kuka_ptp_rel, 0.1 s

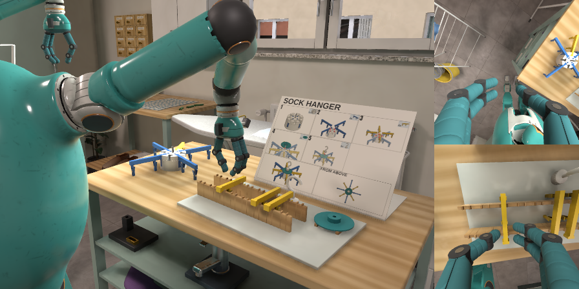R joints 55 126 -67 126 -75 65 -39, 248 -495 109, -3 -6 -100, -56 -83 6, 21, tips 0 -19 145, 12 18 147, -12 19 147. L joints 120 48 -69 67 -70 114 -38, 490 128 387, 0 0 -100, 0 -100 0, 30, tips 0 24 146, 12 -23 147, -12 -23 147. Torso joints 482. Base. Camera -675 -609 453, 95 15 -28, 16 -99 0

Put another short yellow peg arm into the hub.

R: PTP_REL {A1 -0.24, A2 -0.21, A3 -0.23, A4 0.02, A5 -0.36, A6 -0.42, A7 0.17}
R: GRIP(21.1)
L: GRIP(29.4)
